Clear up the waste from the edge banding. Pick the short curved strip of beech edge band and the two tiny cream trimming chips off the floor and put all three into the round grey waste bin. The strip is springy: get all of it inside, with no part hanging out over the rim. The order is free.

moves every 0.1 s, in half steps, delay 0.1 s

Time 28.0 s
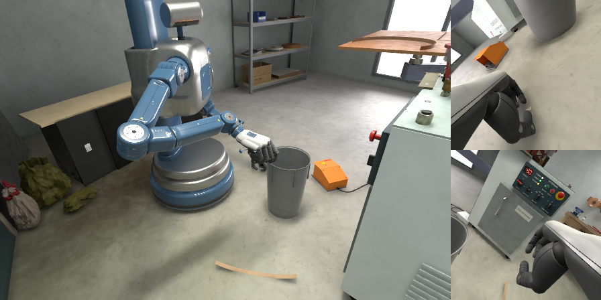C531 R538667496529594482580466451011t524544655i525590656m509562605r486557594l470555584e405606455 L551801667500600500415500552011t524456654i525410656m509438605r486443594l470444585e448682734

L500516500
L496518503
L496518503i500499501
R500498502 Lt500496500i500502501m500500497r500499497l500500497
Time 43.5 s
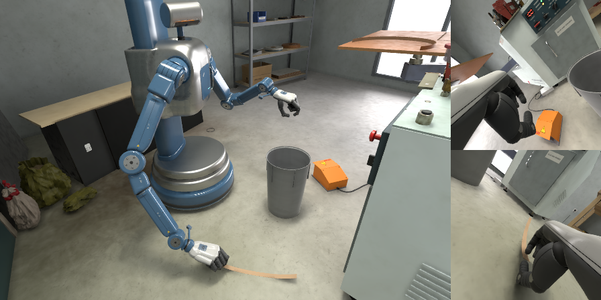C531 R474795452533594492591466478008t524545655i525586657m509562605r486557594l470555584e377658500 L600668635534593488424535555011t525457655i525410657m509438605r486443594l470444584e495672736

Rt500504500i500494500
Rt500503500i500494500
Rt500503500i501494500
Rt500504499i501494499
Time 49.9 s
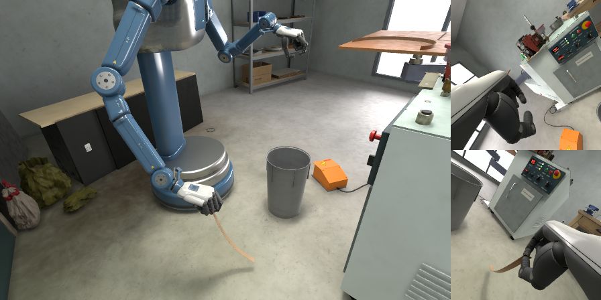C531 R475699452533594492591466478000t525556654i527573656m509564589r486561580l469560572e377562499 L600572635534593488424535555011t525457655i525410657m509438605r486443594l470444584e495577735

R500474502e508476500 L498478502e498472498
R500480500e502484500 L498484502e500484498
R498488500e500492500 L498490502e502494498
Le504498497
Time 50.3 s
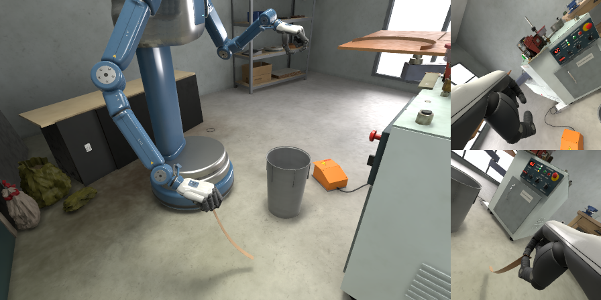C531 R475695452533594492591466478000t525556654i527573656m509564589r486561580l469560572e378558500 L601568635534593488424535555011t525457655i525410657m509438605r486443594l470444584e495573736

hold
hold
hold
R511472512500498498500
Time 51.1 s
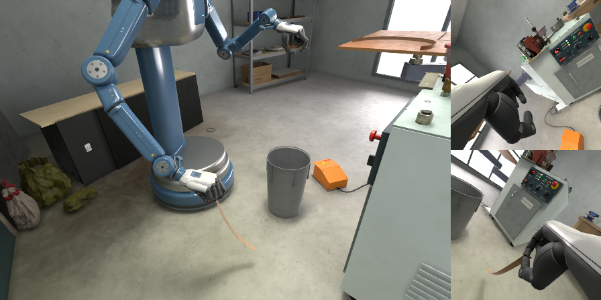C531 R481681459536593494592463484000t525556654i527573656m509564589r486561580l469560572e369550497 L601568635534593488424535555011t525457655i525410657m509438605r486443594l470444584e495573736

R538406543500488492500
R540404543500488492500
R540406545502486491500
R540406543503486493500
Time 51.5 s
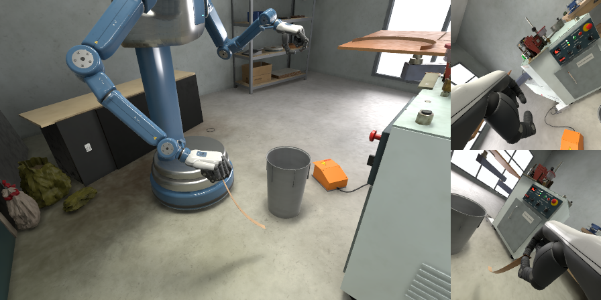C531 R489661468541591497591459492000t526556654i527573656m509564589r486561580l469560572e362540492 L601568635534593488424535555011t525457655i525410657m509438605r486443594l470444584e495573735

R540406543501488494500
R540406543500488492500
R538406543502486491500
R540406543502486491500
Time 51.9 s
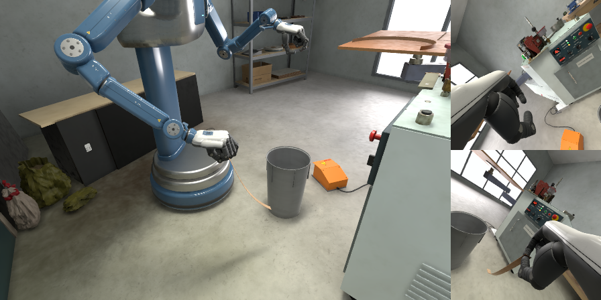C531 R498640477545589501589455501000t526556654i527573656m509564589r486561580l469560572e359530487 L601568635534593488424535555011t525457655i525410657m509438605r486443594l470444584e495573735

R540408545502486491500
R540410547502488491500
R543410548501486494500
R543414550501486494500
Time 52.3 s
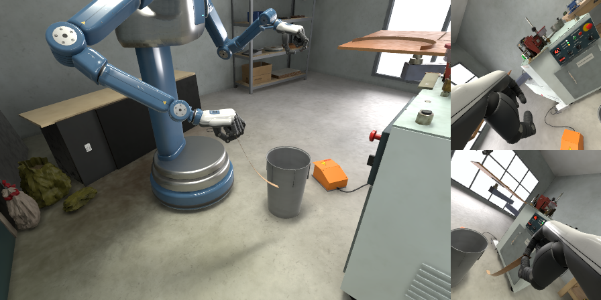C531 R507621487549587506587451509000t526556654i527573656m509564589r486561580l469560572e360522480 L601568635534593488424535555011t525457655i525410657m509438605r486443594l470444584e495573735

R546416554501486494500
R547422558501486494500
R550426563501484494500
R554438570501484496500
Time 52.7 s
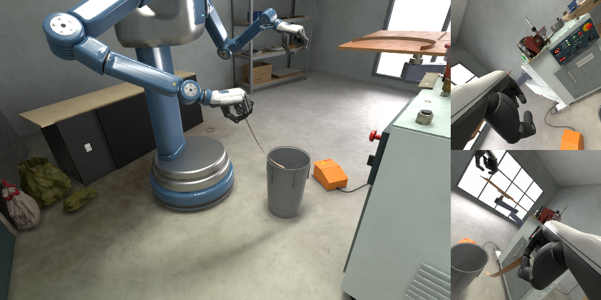C531 R518604500551585511583448518000t526556654i527573656m509564589r486561580l469560572e366516473 L601568635534593488424535555011t525457655i525410657m509438605r486443594l470444584e495573735

R556452574502484498500
R552474571502484498500
R544492564500486500500
R541502559500490500500
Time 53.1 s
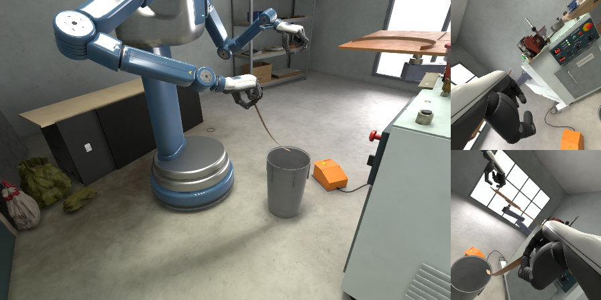C531 R529598516550585517581448527000t526556654i527573656m509564589r486561580l469560572e379517467 L601568635534593488424535555011t525457655i525410657m509438605r486443594l470444584e495573735

R537512551500492502500
R534522544499492504500 L498498502498500500500
R533524540499492504500 L498498502
R534536536499494506500
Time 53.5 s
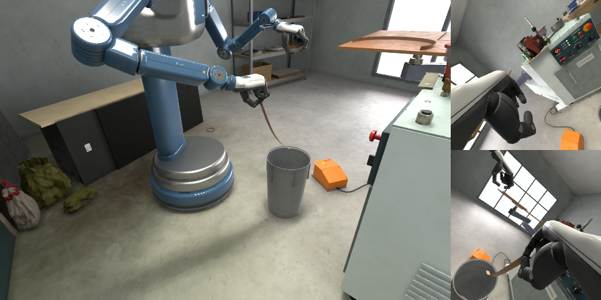C531 R537602526546587518580450533000t526556654i527573656m509564589r486561580l469560572e392522464 L601568635534593487424535555011t525457655i525410657m509438605r486443594l470444584e495573735

R533550530498496509500e558540504
R534560524496498511500e554550513
R535574521495500513500
R539588518493500516500
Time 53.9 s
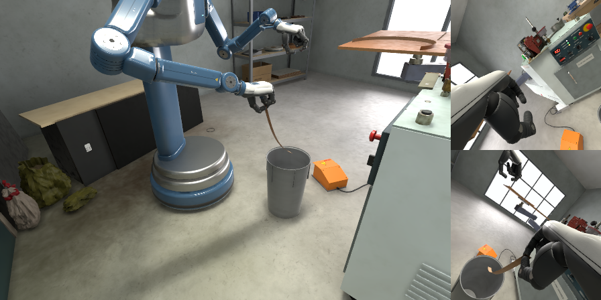C531 R545616532538591517584459536000t526556654i527573656m509564589r486561580l469560572e404532467 L600568635534593487424535555011t525457655i525410657m509438605r486443594l470444584e494573735

R539596518491500516500
R539598520493500516500
R538600523493500516500
R538598523493500514500
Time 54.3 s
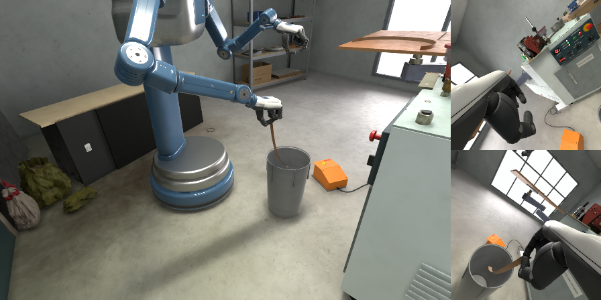C531 R553638536526596512588471538000t526556654i527573656m509564589r486561580l469560572e420543472 L601568635534593487424535555011t525457655i525410657m509438605r486443594l470444584e494573735

R534598527494502511500
R533598530494502509500
R531598532494500509500
R531598532495500507500
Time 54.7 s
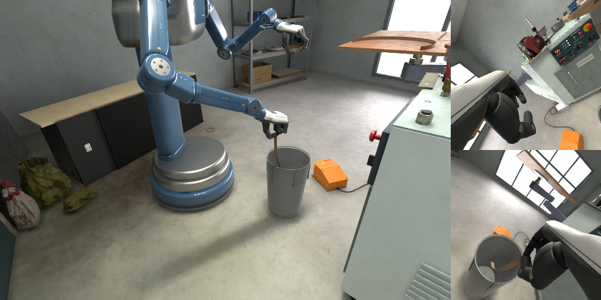C531 R560660542517598509590481539000t526556654i527573656m509564589r486561580l469560572e434554482 L600568635534593487424535555011t525457655i525410657m509438605r486443594l470444584e494573735

R531598532495502505500
R530598535495502505500
R530598535495500505500
R529598533495500505500
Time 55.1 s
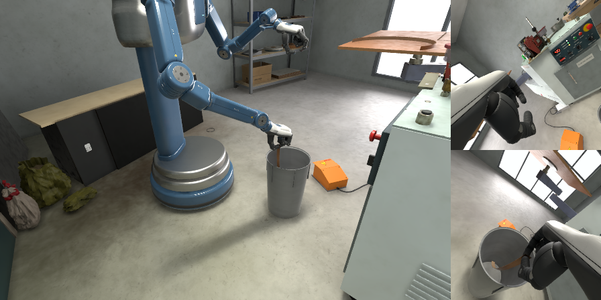C531 R567682549512599506591486539000t526556654i527573656m509564589r486561580l469560572e448564496 L601568635534593487424535555011t525457655i525410657m509438605r486443594l470444584e494573735

R527592531497500505500
R523584532497500505500
R519568525497500505500
R514552519496502503500
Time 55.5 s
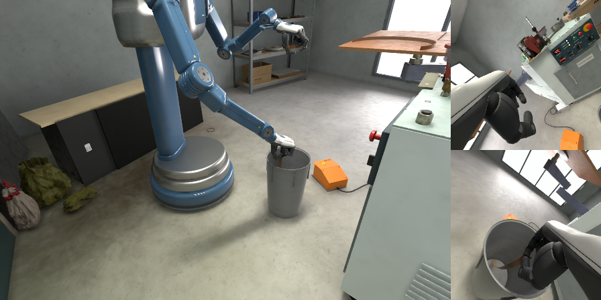C531 R572701555508600505591491540000t526556654i527573656m509564589r486561580l469560572e466566509 L601568635534593487424535555011t525457655i525410657m509438605r486443594l470444584e494573735

R510528508
R501508504498500500500
hold
hold
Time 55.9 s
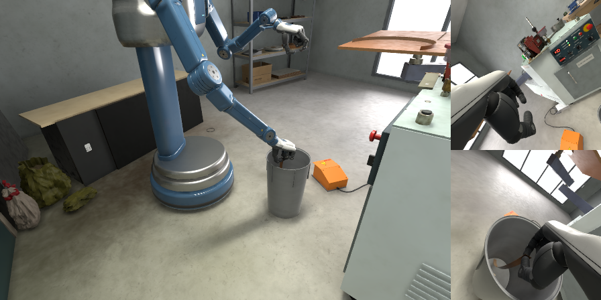C531 R574704556507600503591492540000t526556654i527573656m509564589r486561580l469560572e471567513 L601568635534593487424536555011t525457655i525410657m509438605r486443594l470444584e494573736

hold
hold
hold
R496496503
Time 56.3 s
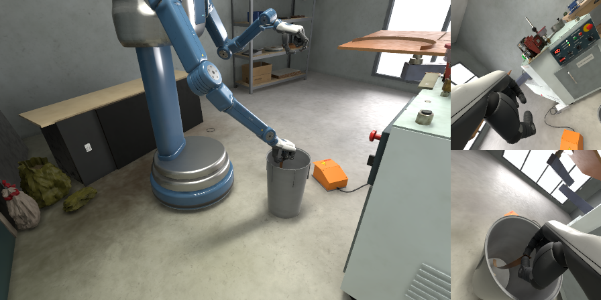C531 R573705556507600503591492540000t526556654i527573656m509564589r486561580l469560572e470567513 L601568635534593487424535555011t525457655i525410657m509438605r486443594l470444584e494573736

hold
hold
hold
Rt501504498i500496498
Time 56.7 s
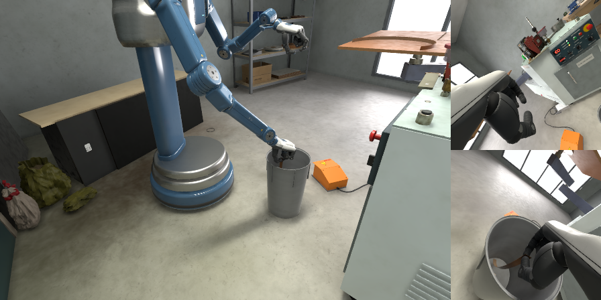C531 R573705556507600503592492540000t526556654i527573656m509564589r486561580l469560572e470567513 L601568635534593487424536555011t525457655i525410657m509438605r486443594l470444584e494573736

Rt500501500i500499500
R498496502t500499500i500501500
hold
Rt500499500i500501500
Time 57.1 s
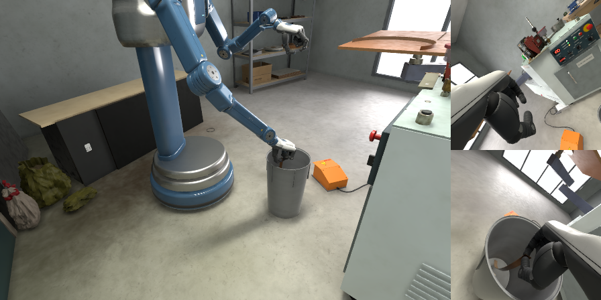C531 R573704556507600503592492540000t525554654i527574657m509564589r486561580l469560572e470567513 L601568635534593487424536555011t525457655i525410657m509438605r486443594l470444584e494573736

Rt500499500i500501500
Rt501496500i500504500
Rt500491500i499512499m500498506r500500504l500500503
Rt499488500i498514499m500497510r500499506l501497507
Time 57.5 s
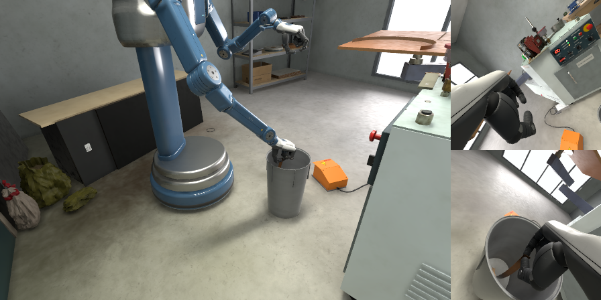C531 R573704556507600503592492540000t526550654i527579657m509564590r486561580l468560573e470567513 L601568635534593487424536555011t525457655i525410657m509438605r486443594l470444584e494573736

Rt499488502i498513500m500497511r500497510l502495507
Rt499489501i498510500m499500509l501497507
Rt499491500i499510500m499501506r500500504l500500504
Rt499492502i499508500m500501504r500500503l500500504
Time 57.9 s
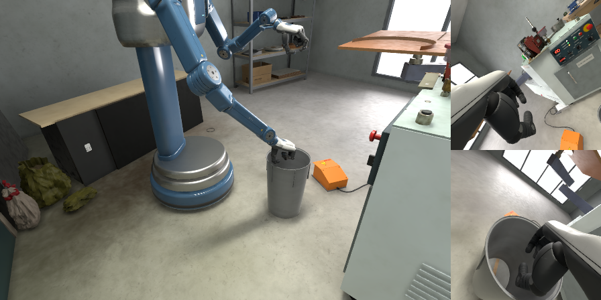C531 R573704556507600503592492540021t524536655i524595656m509562603r486558590l469556582e470567513 L601568635534593487424536555011t525457655i525410657m509438605r486443594l470444584e494573736

Rt499495500r500500503
Rt499499499
Rt500501498r500499502l501500501
hold
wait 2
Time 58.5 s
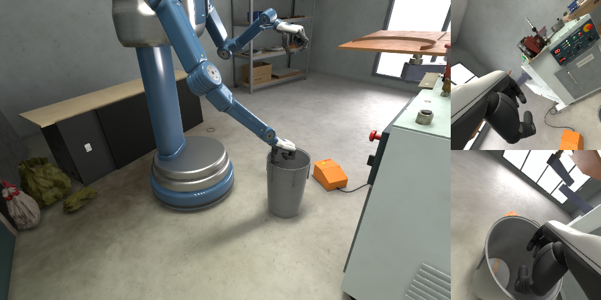C531 R573704556507600503592492540026t524533655i524599656m509562605r486557594l470556584e470567513 L601568635534593487424536555011t525457655i525410657m509438605r486443594l470444584e494573736

hold
R498494500
R498486500
R498478502
R498468502
R498456500
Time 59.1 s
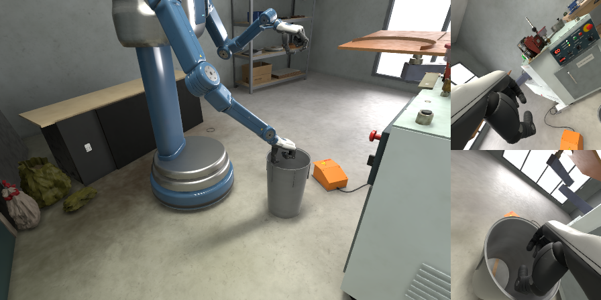C531 R573701556507600503591492540026t524533655i524599656m509562605r486557594l470556584e466568511 L601568635534593487424536555011t525457655i525410657m509438605r486443594l470444584e494573736

R498436500
R493418504500500498500e453494459
R478406503499502496500
R458408507501504494500
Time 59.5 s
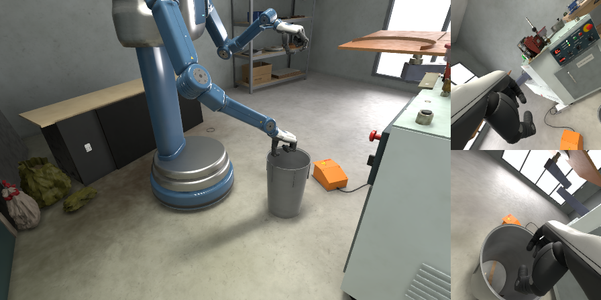C531 R572687556508600503592492539026t523533655i524599656m509562605r486557594l470556584e453568503 L601568635534593487424536555011t525457655i525410657m509438605r486443594l470444584e494573736

R437422509500506492500e402502472
R419442513500508490500e394504481
R405458516499508488500e387504489
R397470518499508488500e386500493
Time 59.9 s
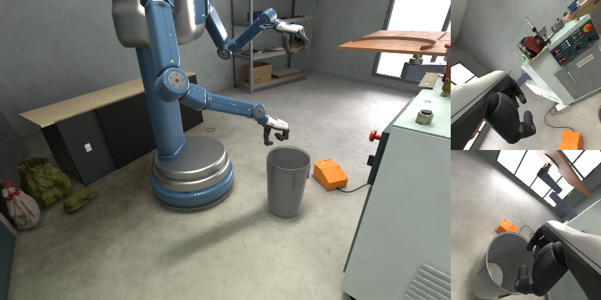C531 R558671558515599502593485534026t523533655i524599656m509562605r486557594l470556584e429569498 L600568635534593487424536555011t525457655i525410657m509438605r486443594l470444584e494573736

R395476516499510486500e389494497
R397476518501510485500e391492507
R406478518499508488500
R418482517500506490500
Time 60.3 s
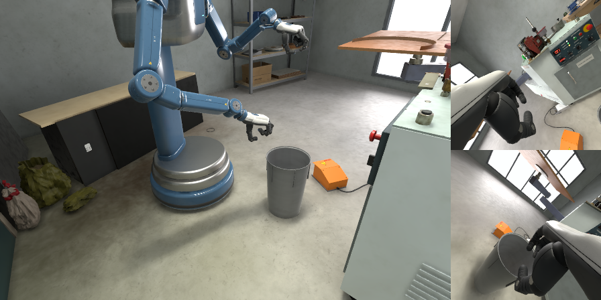C531 R537665560525597501593476528026t523533655i524599656m509562605r486557594l470556584e403567499 L601568635534593487424536555011t525457655i525410657m509438605r486443594l470444584e494573736

R433488514498506492500
R451492508499504494500
R473496506
hold
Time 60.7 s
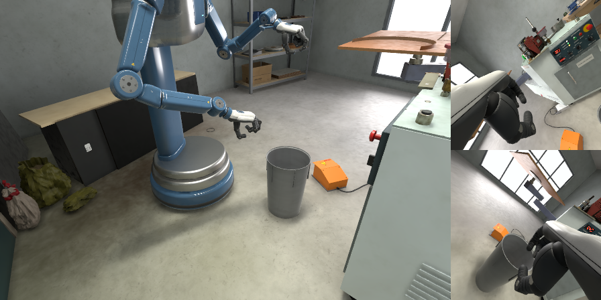C531 R524662562531595499592470524026t523533655i524599656m509562605r486557594l470556584e388567506 L600568635534593487424536555011t525457655i525410657m509438605r486443594l470444584e495573735

hold
hold
hold
hold
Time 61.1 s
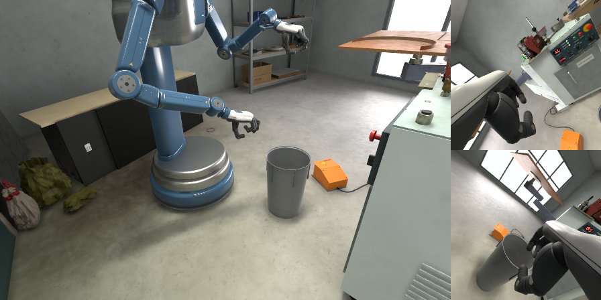C531 R524663562530595499592471525026t523533655i524599656m509562605r486557594l470556584e388567506 L601568635534593487424536555011t525457655i525410657m509438605r486443594l470444584e495573735

R498500500
hold
hold
hold
hold
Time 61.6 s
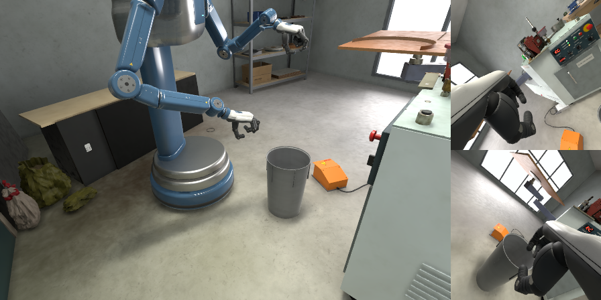C531 R524663562530595499592471525026t523533655i524599656m509562605r486557594l470556584e388567506 L601568635534593487424536555011t525457655i525410657m509438605r486443594l470444584e495573735

hold
hold
hold
hold
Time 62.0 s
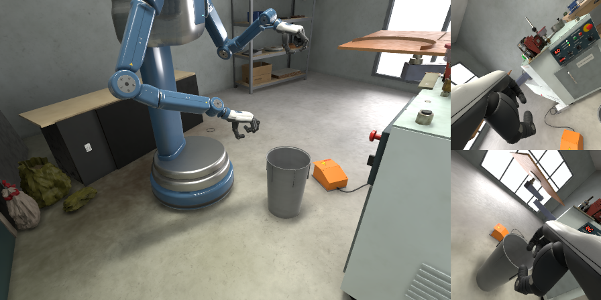C531 R524663562530595499592471525026t523533655i524599656m509562605r486557594l470556584e388567506 L601568635534593487424535555011t525457655i525410657m509438605r486443594l470444584e495573735

hold
hold
hold
hold
